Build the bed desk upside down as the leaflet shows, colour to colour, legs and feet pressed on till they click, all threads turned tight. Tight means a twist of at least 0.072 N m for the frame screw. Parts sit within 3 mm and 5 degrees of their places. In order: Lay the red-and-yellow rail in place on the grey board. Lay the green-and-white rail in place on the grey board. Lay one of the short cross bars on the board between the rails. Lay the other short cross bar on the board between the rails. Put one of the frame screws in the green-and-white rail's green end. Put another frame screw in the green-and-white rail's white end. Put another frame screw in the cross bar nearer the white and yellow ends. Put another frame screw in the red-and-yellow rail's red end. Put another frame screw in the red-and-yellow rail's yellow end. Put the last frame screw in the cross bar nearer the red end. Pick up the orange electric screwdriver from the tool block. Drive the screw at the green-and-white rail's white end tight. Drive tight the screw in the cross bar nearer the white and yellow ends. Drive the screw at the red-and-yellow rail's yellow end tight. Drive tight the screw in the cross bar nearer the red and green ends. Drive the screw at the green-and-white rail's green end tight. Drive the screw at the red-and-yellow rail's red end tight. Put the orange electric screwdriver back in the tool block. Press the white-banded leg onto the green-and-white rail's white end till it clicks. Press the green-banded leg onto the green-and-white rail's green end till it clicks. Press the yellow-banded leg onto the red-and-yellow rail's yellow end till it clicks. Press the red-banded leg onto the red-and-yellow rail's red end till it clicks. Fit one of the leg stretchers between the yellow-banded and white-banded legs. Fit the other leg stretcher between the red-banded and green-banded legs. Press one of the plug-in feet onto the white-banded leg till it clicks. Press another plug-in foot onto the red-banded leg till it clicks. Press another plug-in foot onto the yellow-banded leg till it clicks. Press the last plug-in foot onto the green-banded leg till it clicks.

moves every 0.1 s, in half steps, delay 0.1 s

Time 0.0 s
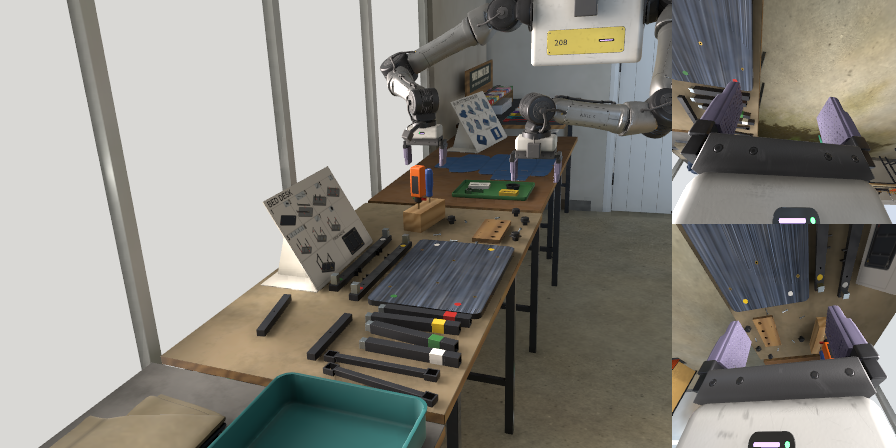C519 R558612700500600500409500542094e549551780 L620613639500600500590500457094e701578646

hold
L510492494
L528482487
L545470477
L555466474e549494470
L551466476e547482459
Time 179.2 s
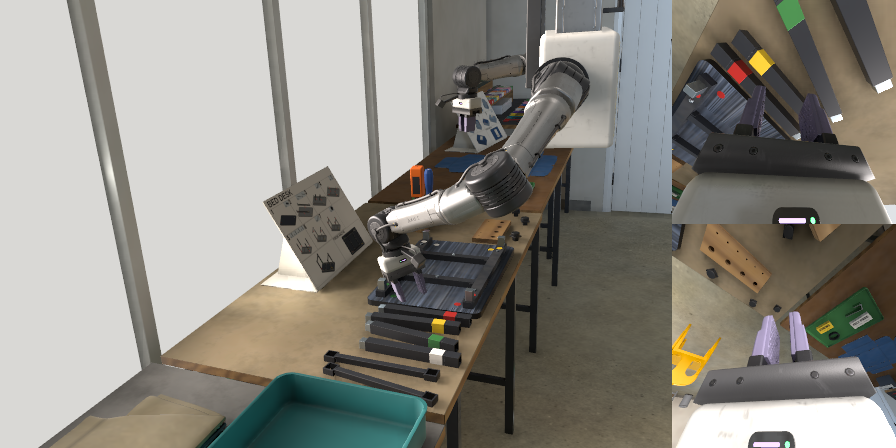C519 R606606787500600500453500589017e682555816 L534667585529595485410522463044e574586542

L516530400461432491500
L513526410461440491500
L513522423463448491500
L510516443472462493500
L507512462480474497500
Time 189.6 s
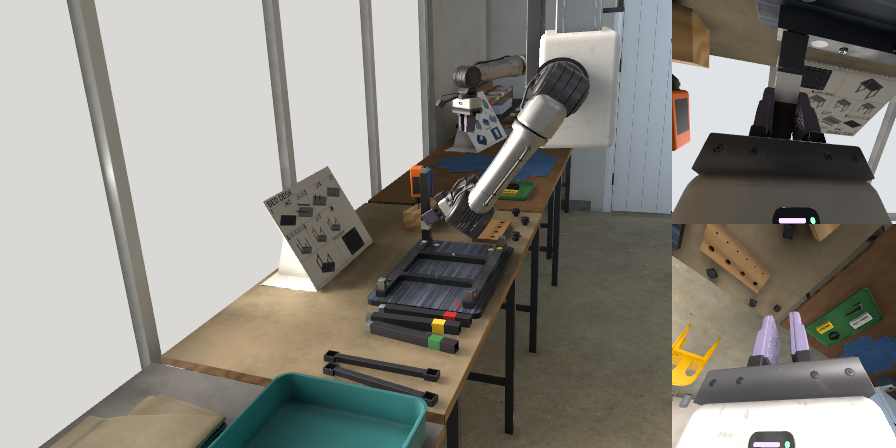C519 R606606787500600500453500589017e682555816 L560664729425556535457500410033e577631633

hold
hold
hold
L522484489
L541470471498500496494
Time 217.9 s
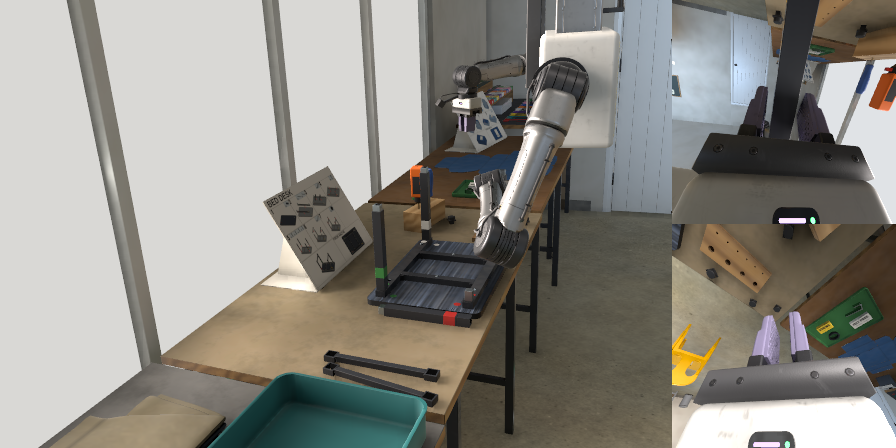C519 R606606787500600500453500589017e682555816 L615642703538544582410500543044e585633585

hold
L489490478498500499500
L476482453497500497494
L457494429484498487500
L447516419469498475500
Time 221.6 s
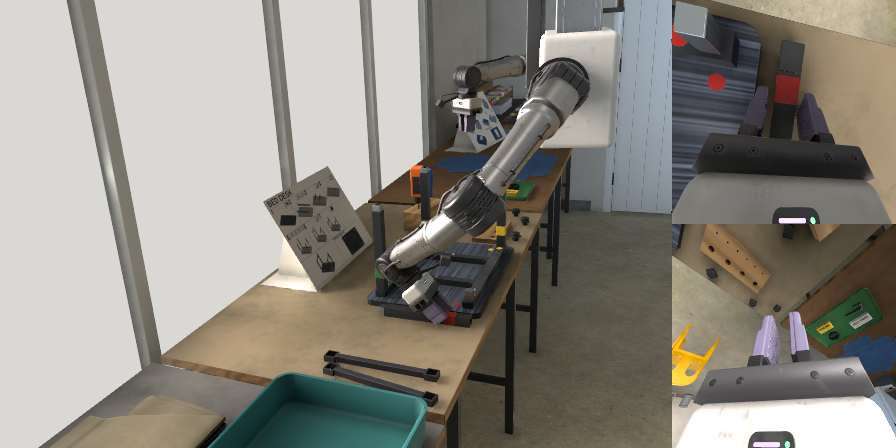C519 R606606787500600500453500589017e682555816 L554686600562573471458500409038e564602562

L500500500499500502462
hold
L500500500
hold
hold
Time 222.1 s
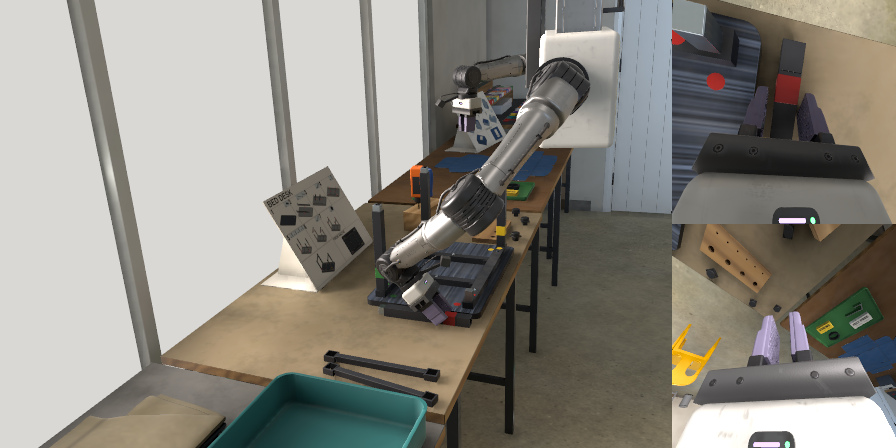C519 R606606787500600500453500589017e682555816 L554686600562573471458499409033e564602562

hold
hold
hold
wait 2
L500472500503502500500
L503444500508504499500
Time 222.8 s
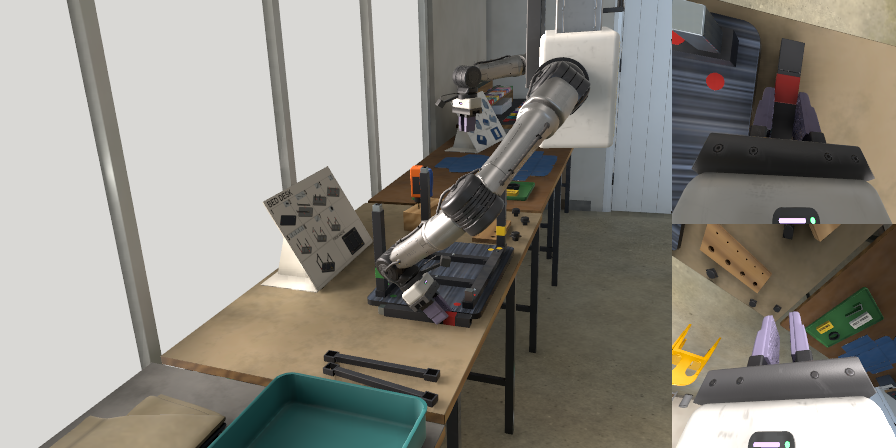C519 R606606787500600500453500589017e682555816 L554685600562573471457500410024e564601561

L507434498528510500500
L513440500550520499500
L520450503564526500500
L521458506568530501500
L521462506569532504500
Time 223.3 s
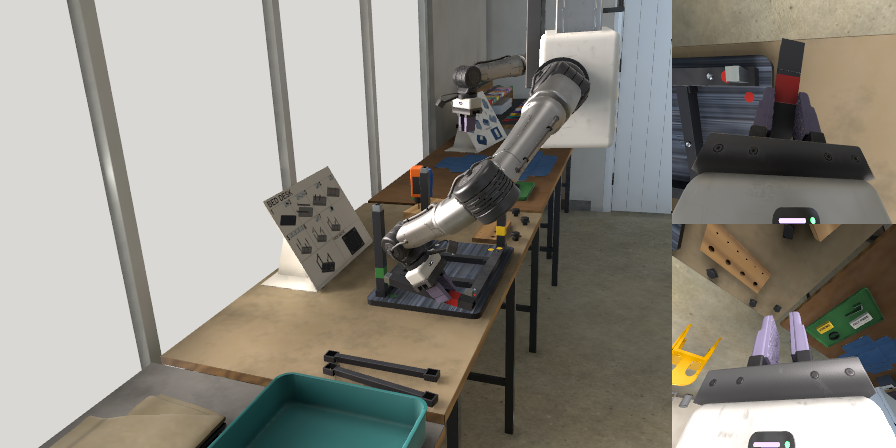C519 R606606787500600500453500589017e682555816 L558670601558581493442536427024e570590547

L519462508569534510500
L519462508567536515500
L518460509565536519500
L517460511565538521500
L517460511564538526500
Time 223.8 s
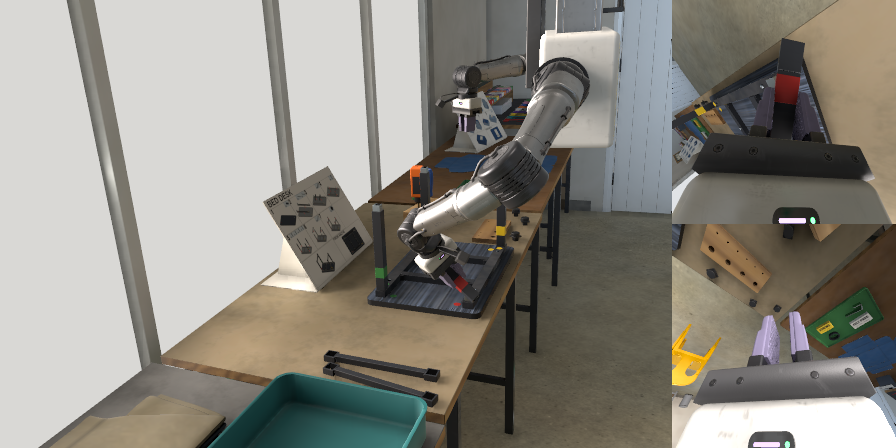C519 R606606787500600500453500589017e682555816 L563660603550583525419555478024e580578535

L518462512561536529500
L522466515559534532500
L522474520558534536500
L524482524555532540500
L524490524550528537500
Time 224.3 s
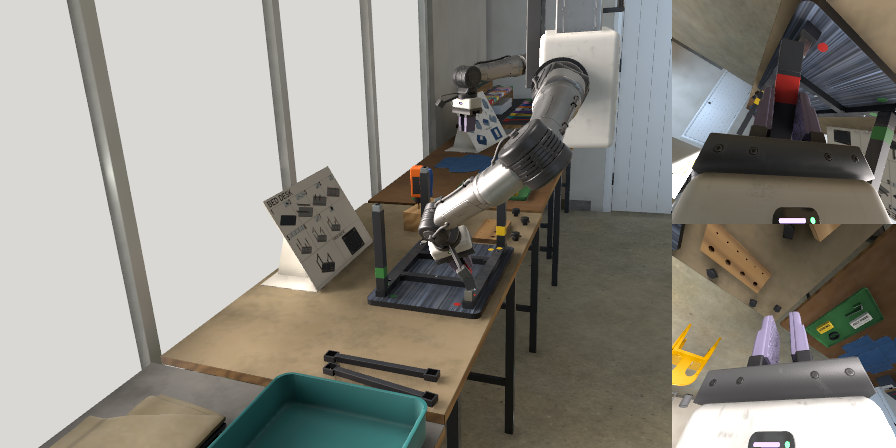C519 R606606787500600500453500589017e682555816 L568653608538575554408526529024e587568529

L521500522539522531500
L513510516527516524500
L507518511516510515500
L503518505508504506500
L502514501504502501500
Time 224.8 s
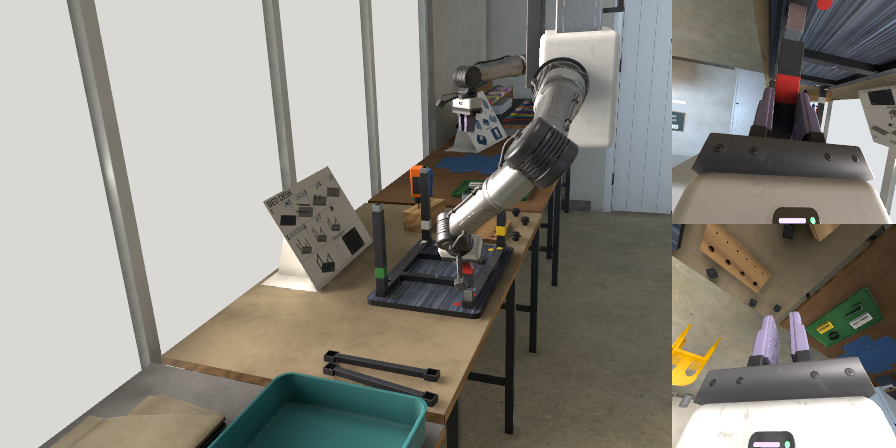C519 R606606787500600500453500589017e682555816 L571655612532569566410501543024e588570529

L501508498
L500504500
hold
hold
hold
L500500500
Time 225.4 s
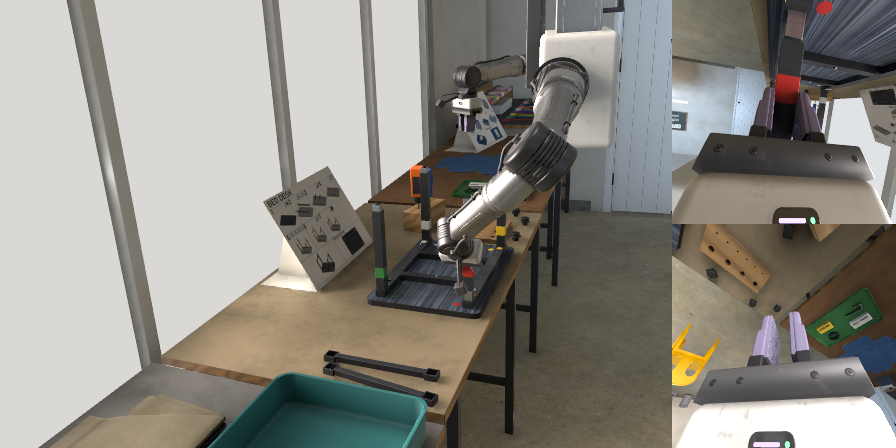C519 R606606787500600500453500589017e682555816 L571657612532568566410500543024e588571529

L500504503
L500508503
L500510500
L500512500
L500512500
hold
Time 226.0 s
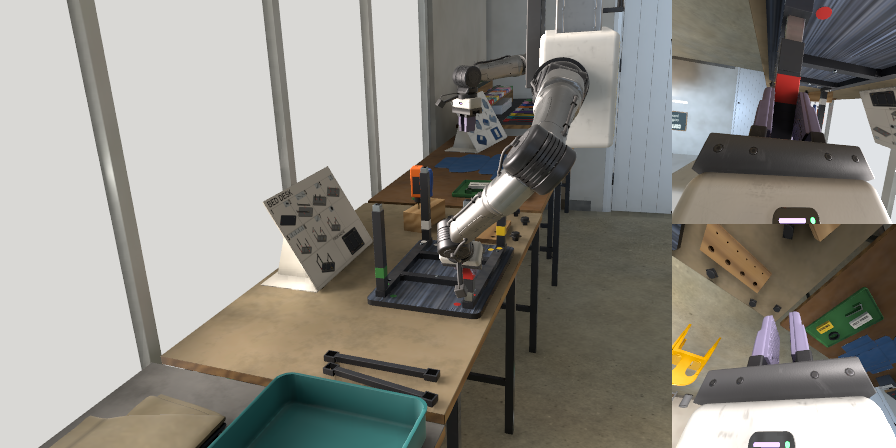C519 R606606786500600500453500589017e682555816 L572659612532568566410500543024e588573530

hold
hold
L500514500
L500530500
L502534501e492522509
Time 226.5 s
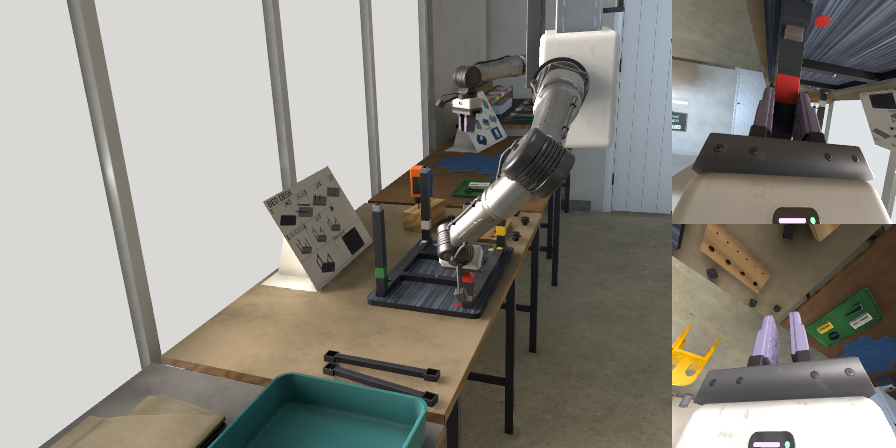C519 R606606786500600500453500589017e682555816 L572663612532568566410500543024e587575530

L502526501e491514508
L500520503
L502524504
hold
L502526504
